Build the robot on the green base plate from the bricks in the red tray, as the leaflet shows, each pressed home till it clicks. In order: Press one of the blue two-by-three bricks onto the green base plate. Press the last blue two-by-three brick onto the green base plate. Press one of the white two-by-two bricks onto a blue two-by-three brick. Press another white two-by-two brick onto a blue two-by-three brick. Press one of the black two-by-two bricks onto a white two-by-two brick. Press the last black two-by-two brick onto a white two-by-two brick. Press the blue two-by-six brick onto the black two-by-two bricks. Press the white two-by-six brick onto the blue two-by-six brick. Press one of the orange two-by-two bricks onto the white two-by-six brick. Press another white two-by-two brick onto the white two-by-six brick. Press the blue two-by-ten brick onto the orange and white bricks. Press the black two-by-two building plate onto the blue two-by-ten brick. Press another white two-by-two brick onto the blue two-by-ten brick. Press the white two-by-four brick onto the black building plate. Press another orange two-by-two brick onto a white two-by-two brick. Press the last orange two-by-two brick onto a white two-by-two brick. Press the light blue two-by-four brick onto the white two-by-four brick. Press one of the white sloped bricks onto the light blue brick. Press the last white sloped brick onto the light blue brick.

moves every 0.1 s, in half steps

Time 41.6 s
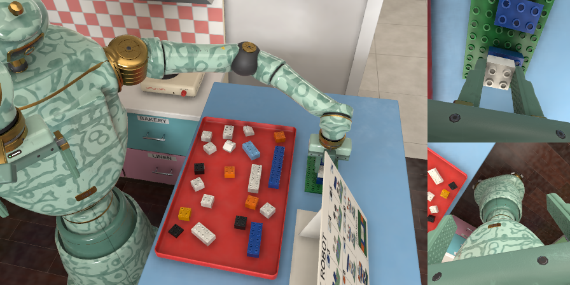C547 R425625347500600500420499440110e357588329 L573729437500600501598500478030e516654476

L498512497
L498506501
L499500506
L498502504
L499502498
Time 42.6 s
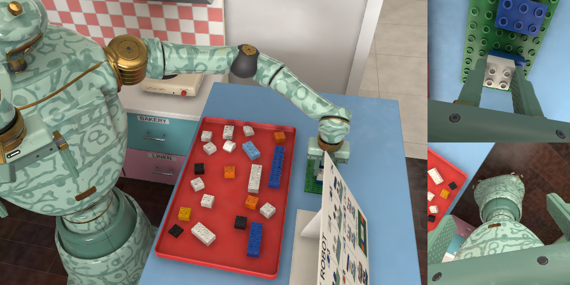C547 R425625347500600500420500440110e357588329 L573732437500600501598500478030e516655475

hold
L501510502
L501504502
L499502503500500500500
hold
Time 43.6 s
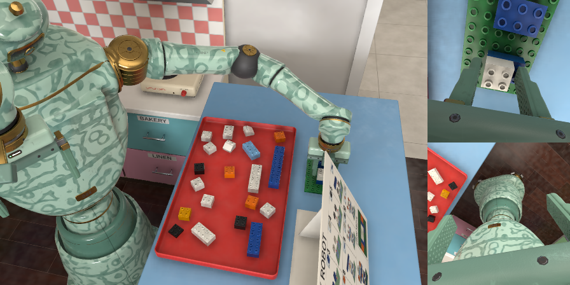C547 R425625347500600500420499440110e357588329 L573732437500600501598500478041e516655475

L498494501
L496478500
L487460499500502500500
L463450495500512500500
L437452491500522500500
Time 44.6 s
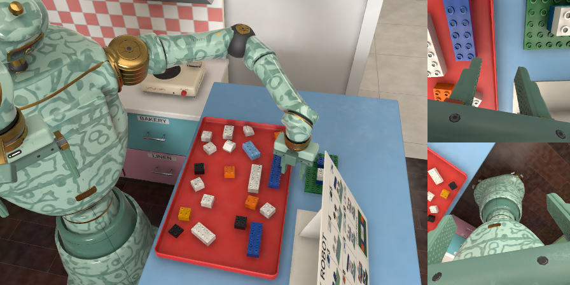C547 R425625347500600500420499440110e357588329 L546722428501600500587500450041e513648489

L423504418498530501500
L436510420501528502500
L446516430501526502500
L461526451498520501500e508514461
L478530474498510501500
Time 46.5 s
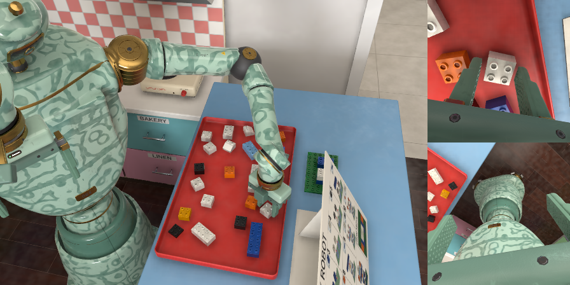C547 R425625347500600500420499440110e357588329 L529736409500600501571501429041e516657475

L500506500
L498502501
hold
L498500501500500500460
hold
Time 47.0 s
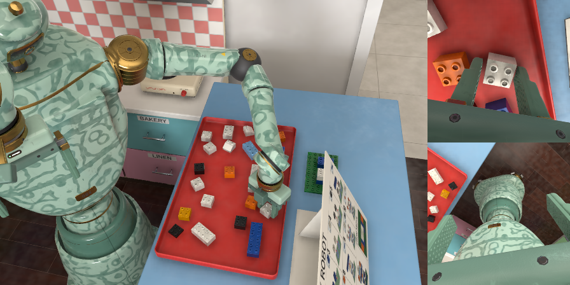C547 R425625347500600500420499440110e357588329 L529737409500600501571500429031e516657474

hold
hold
L500486500
L501466502
L508442509500496500500
L523426521500488500500
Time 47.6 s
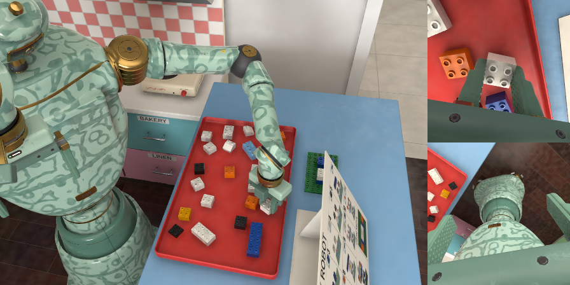C547 R425625347500600500420499440110e357588329 L530731410501600501571500430030e516654476

L545432540500480500500
L565458560501474502500
L577480572500472500500
L583492577500472500500
L586494578502472499500
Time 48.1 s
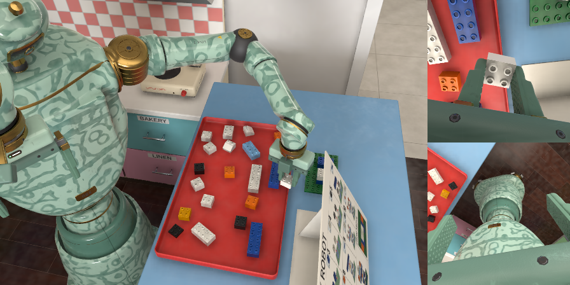C547 R425625347500600500420499440110e357588329 L547721425500600501585501447030e514648486

L585494576502472499500
L586496578501472497500
L587496579499472498500
L581502574499472498500
L571514566502476499500
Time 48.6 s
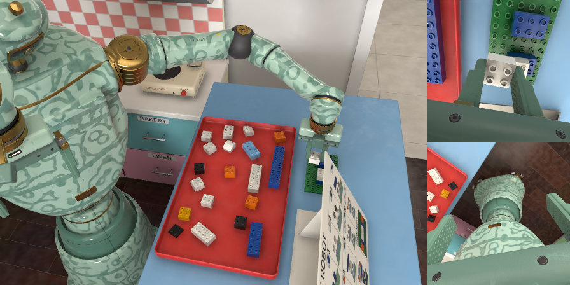C547 R425625347500600500420499440110e357588329 L568720445499600500595501470030e514648487

L554528551502484499500
L533538529501492497500
L515534512
L504518502
hold
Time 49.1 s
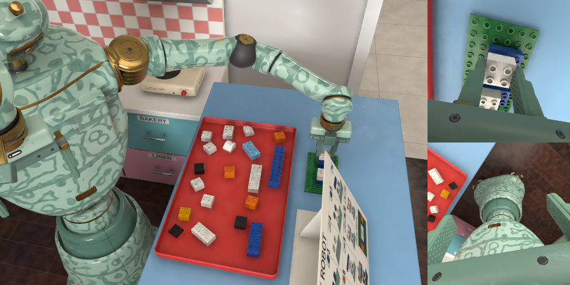C547 R425625347500600500420499440110e357588329 L577727452501600501597500478030e515652483

hold
hold
hold
L497510499
L497518499
L498518501
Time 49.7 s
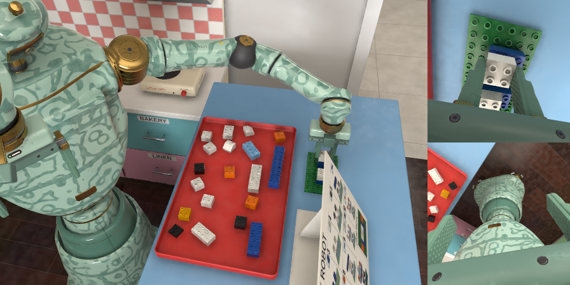C547 R425625347500600500420499440110e357588329 L576729452501600501597500477030e515653482

L499510503
L498506501
L498502497
L499502498
L502502503
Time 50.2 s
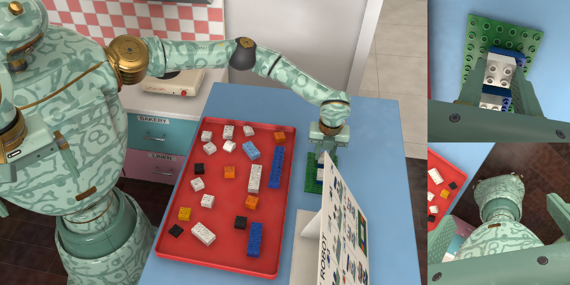C547 R425625347500600500420499440110e357588329 L576731452501600501597499477030e515653482

L502502503
L497504499
L496514498
L497524499
L497522499
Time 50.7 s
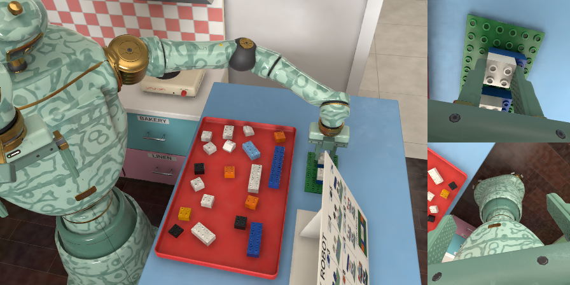C547 R425625347500600500420500440110e357588329 L576732452501600501597499478030e515654481

hold
L499510498
L499504498
L499502498
hold
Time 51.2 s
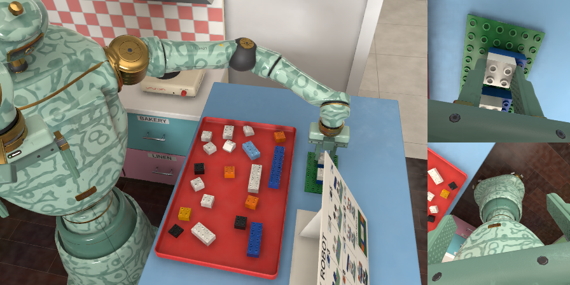C547 R425625347500600500420499440110e357588329 L576732452501600501597499478030e515654482

hold
L499502498501500502511
hold
hold
L498498501
L497486499
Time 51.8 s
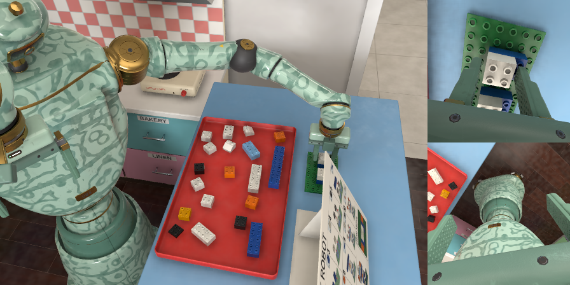C547 R425625347500600500420499440110e357588329 L576732452500600501597500478041e515654481

L493464497
L477450484
L454446466
L430460447498500501495
L415482436
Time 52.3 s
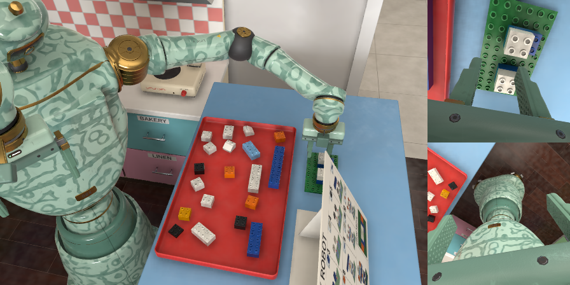C547 R425625347500600500420499440110e357588329 L570722447501600501597500478041e513648488

L408498428
L405502426e502492499
L403502427e503498493
L403502427e507506481
L403504427
